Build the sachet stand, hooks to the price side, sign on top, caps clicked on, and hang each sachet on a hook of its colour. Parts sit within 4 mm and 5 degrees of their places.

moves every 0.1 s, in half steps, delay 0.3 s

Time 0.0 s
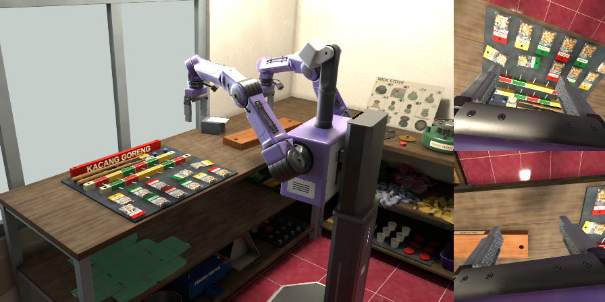C522 R548655761500600500444500417094e590586690 L471643695500600500444500417094e520597627

hold
L500502482501498502500
L498504454502496506500
L496506419505492512500
L495508388507490515500
L495508369507488518500
L494510359507488518500
L495510369506488516500e552456389
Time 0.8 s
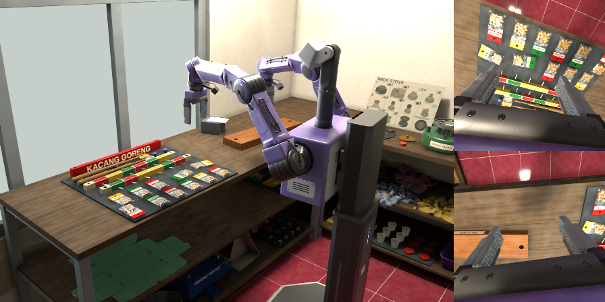C522 R548655761500600500443500417094e590586690 L470645682494600503447499415094e525589618

L497512386506490513500e500482362
L497510402505490512500e446512340
L497510408505492512500e408548318
L492508393505490515500e391588301
L490508379507488518500e395628297
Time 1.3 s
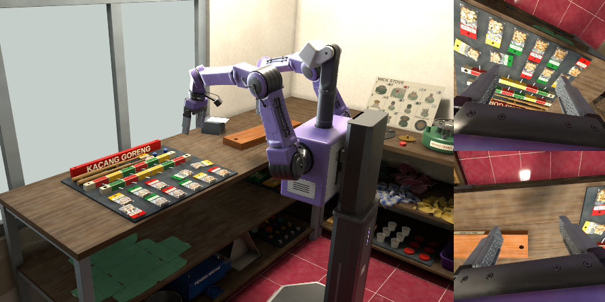C522 R548655761500600500443500418094e590586690 L469646660484599506453498412094e530581592

L490508366509486519500e406662306
L490508360509486519500e428686329
L489510359509484519500e451698358
L489510356507484520500e471706387
L490512358506484519500e488704415
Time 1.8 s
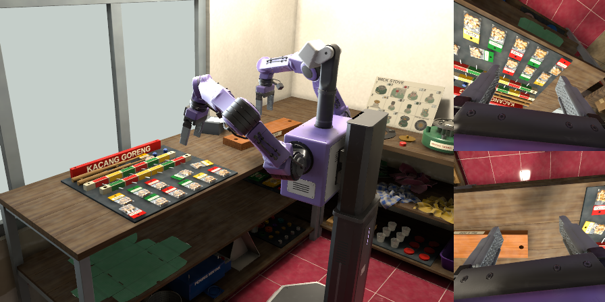C522 R548655761500600500443500417094e590585690 L468648637473596510460498408094e511606553

L492512356506486519500
L492512356504486517500e526682451
L491512362504486517500e542656463
L491512380503486513500e547612475
L494508405501488510500e545576479
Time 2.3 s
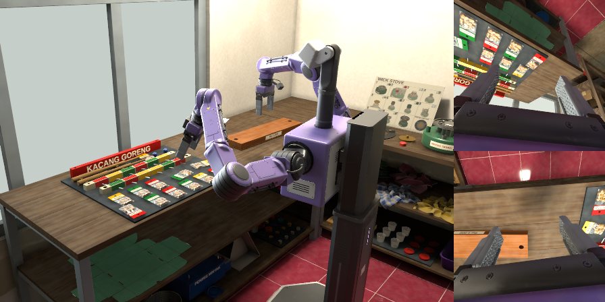C522 R548655761500600500443500418094e590586690 L466650609459590514469500405094e508647534

L497506442
hold
hold
hold
L499500498
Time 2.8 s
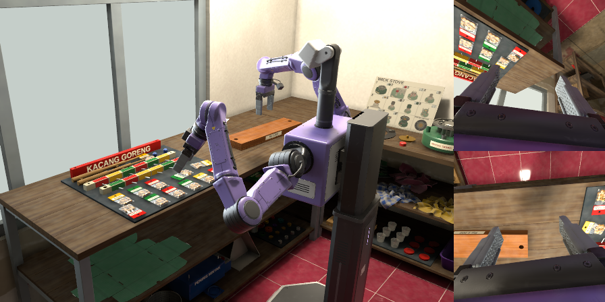C522 R548655761500600500443500418094e590585690 L465652591451586513475501403094e516664530

L499500498500500500500
hold
E496499
E476492
E447483
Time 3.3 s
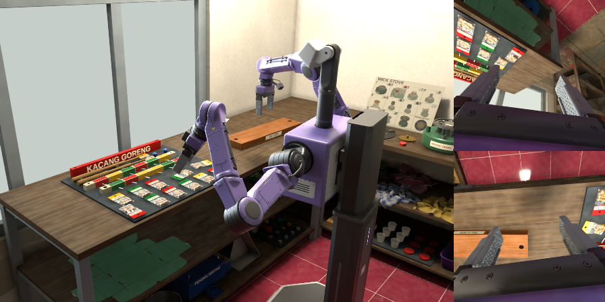C522 R548655761500600500443500418094e590585690 L465652591452587512475500403094e516664530

E420475
E412472
L502498501 E428477
hold
hold
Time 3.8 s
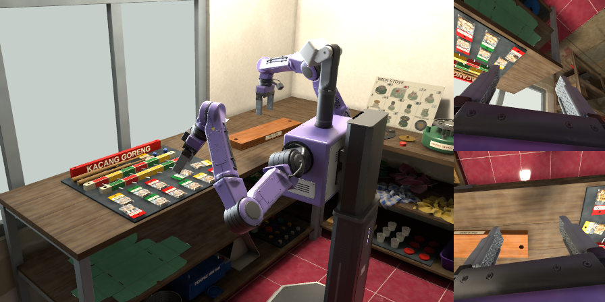C522 R548655761500600500443500417094e590585690 L465652591452587512475500403094e516664530

L500500500
hold
hold
hold
hold
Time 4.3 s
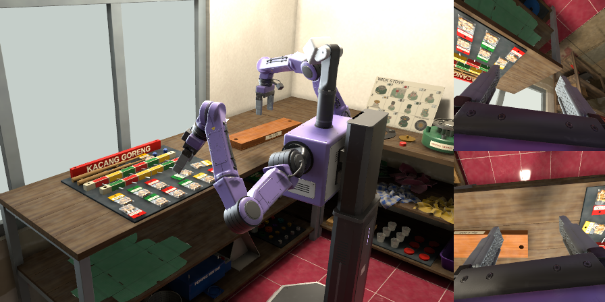C522 R548655761500600500443500418094e590585690 L465652591452587512475500403094e516664530

hold
R493502501501502503500
R479508503500508509500
R458516504499514515500e502500519
R437522507496522522500e505500531
R416526509494530531500e507500541
R397528511493538539500e506500547
R379526511489548546500e507500554
R364520510483558554500e507502563
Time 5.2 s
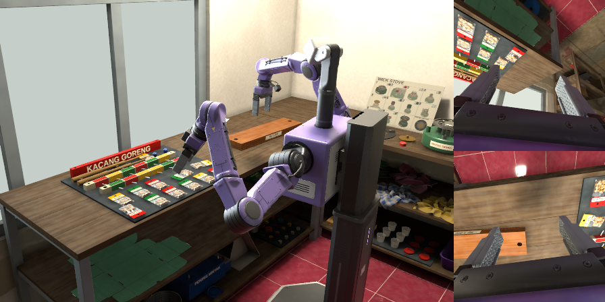C522 R541658762492600500437495422094e590586694 L465652591452587512475500403094e516664530

R352512513476568559500e510506571
R345500519467576564500e513510579
R343486527458586569500e515514585
R348468536447596574500e519520589
R355454548436604578500e522526593
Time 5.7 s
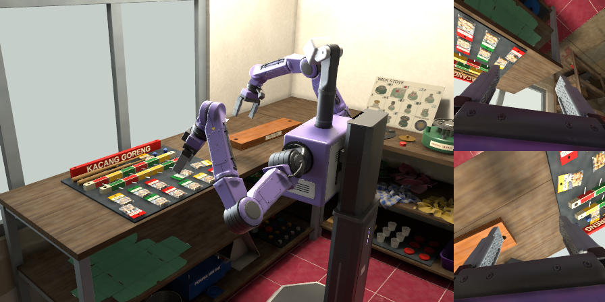C522 R516662764460591499420464451094e591587707 L465652591452587513475500403094e516664530

R371442560422612580500e523532595
R389434573408618580500e524540598
R412434586392622581500e525548601
R437440594376624583500
R463452600362626585500
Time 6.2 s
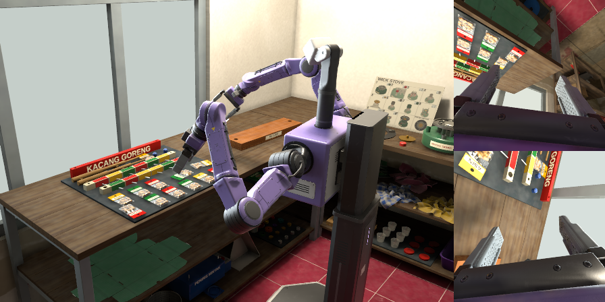C522 R486655772422562509442423527094e594592724 L465652591452587513475500403094e516664530

R490470599347628582500e527570595
R519492598338628578500e528576589
R544512592334628573500e527574577
R565532582334626569500e531576570
R584548569337624562500e532572562
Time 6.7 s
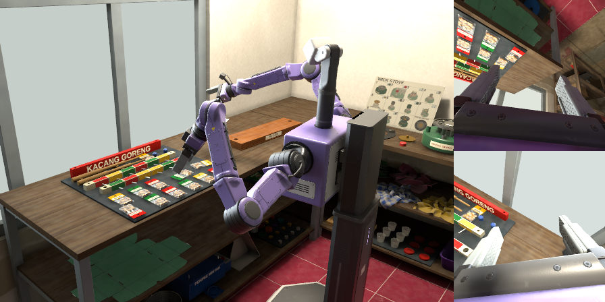C522 R476646790416537540535479591094e599604743 L465652591452587513475500403094e516664530

R598560554342620553500e538570554
R608562538350614544500e542566547
R611560522360606533500e543560540
R610552511371598524500e542554533
R605544499382588519500e542548529
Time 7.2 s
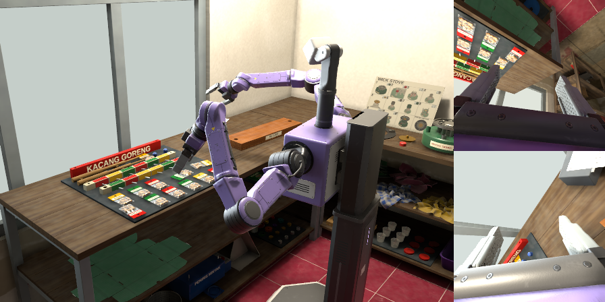C522 R490653805438560551570572499094e606618755 L465652591452587513475500403094e516664530

R596532493395578512500e541540520
R586522488407566509500e539534516
R573514486422554505500e532530513
R560508486437544503500e526526510
R545504489453532502500e518518509
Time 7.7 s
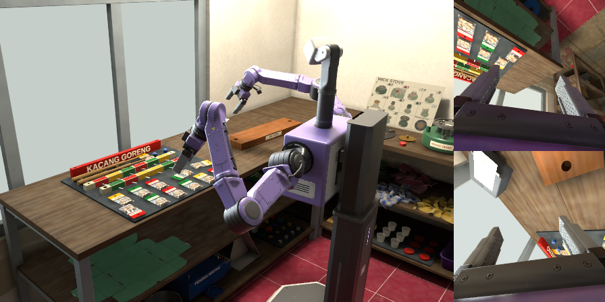C522 R511662807452585523527539412094e615628761 L465652591452587512475500403094e516664530

R531502491467522500500e513512504
hold
hold
R501500498
hold
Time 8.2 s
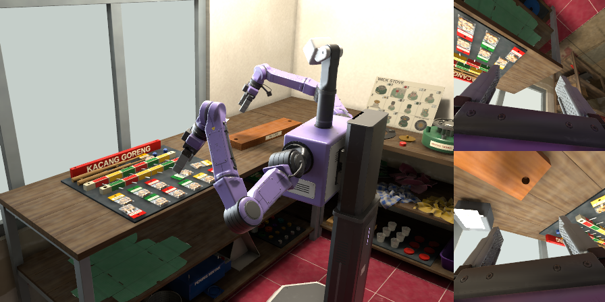C522 R522663805453588502500502400094e619632763 L465652591452587512475500403094e516664530

hold
B500500501
B503500506
B508500516
B514500529
R494502499498500499500 L496502498 B519501541
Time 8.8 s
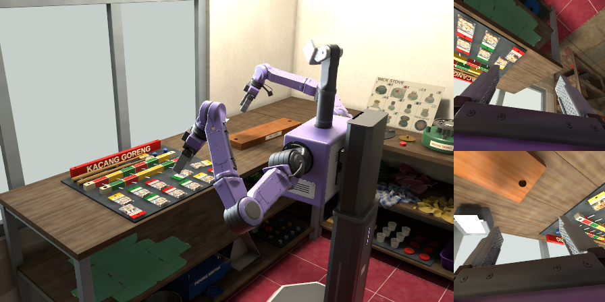C522 R522663804453588501500500400094e619632763 L465652591452587512476500403094e516664530

B524501551
R495500497 B529502559
B533502567
B536502574
R497502498 L500502497 B539503579
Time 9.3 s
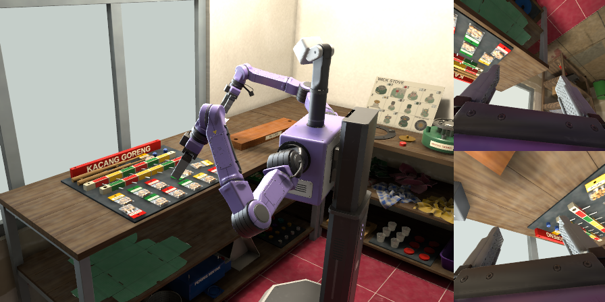C522 R489663796454588493514500401094e590632769 L464652576450587505490500401094e523664523

B541503583
B541503586
R499498499 B541503584
B541503584
B539503580
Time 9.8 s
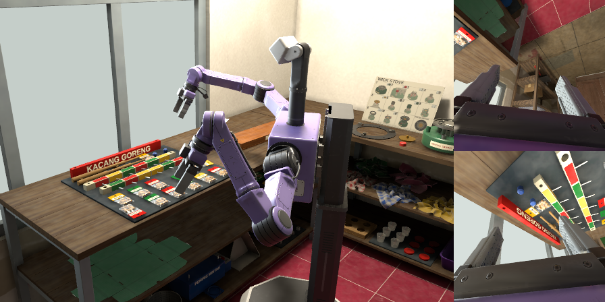C522 R430664766458588480541500409094e535632769 L467652548451587491518500402094e539664514

B537503576
B534503569
B530502561
L501498502 B525502551
R503498503 L501498502 B521501541
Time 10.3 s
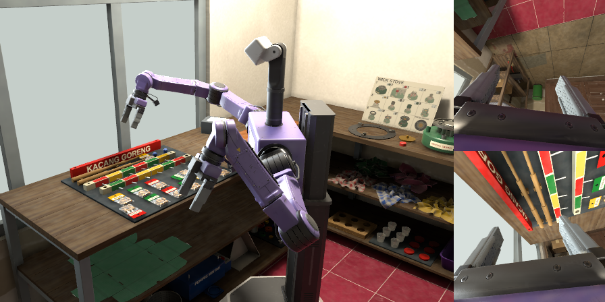C522 R379664717465588469566500425094e483632753 L480652521456587477546500411094e557664510

B516501531
R501500504 L499500503 B510501520
R503500503
R504498507 L501498504
hold
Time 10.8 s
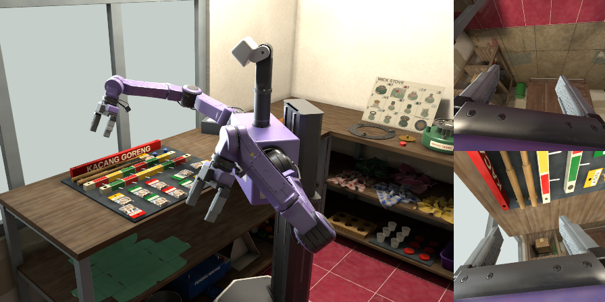C522 R363664695469589465574500433094e459632740 L486652511459587472556500417094e565664510

hold
hold
hold
hold
hold
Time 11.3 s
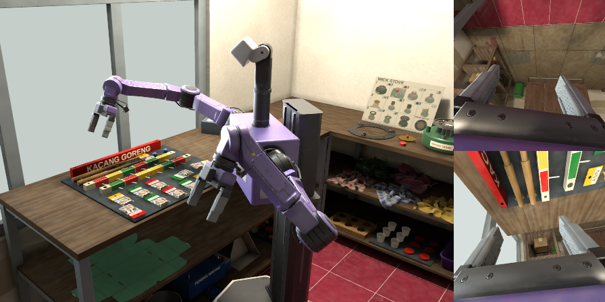C522 R364664696469588465575500433094e459632741 L486652512459587472556500417094e565664510

hold
hold
R501524496
R500548492500500500460
R500582485500498500460
R499604482500498500460
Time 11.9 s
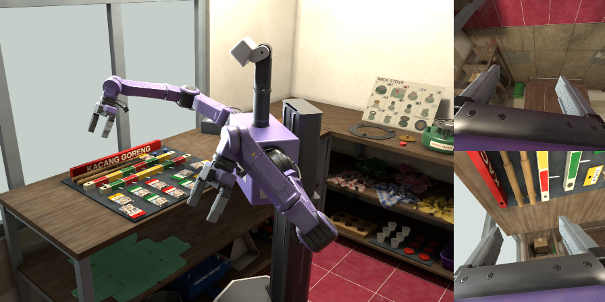C522 R364664696469588465575500433094e459632741 L486652512459587472556500417094e565664510

R500618479500498500476
R501622481
R501620483
R500616485500498500500
R500600492
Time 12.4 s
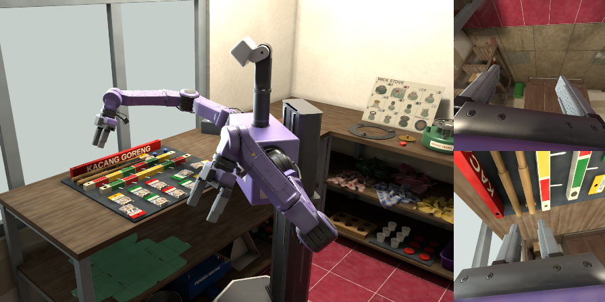C522 R363684692469589465575500434030e458639742 L486652512459587472556500417094e565664510

R501580496
R501550498
hold
hold
hold
